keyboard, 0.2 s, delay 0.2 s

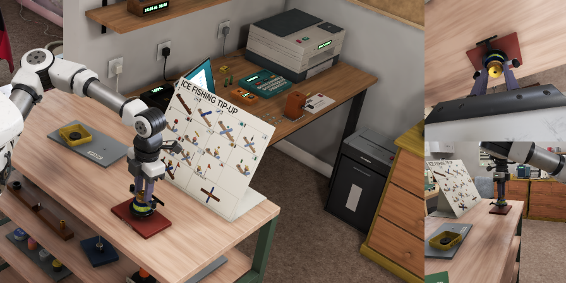R -51 1072 1349, -1 100 0, 63 1 -78, 33. Camera 1959, 7 55 83, 99 -13 0

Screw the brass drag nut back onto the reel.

> x7
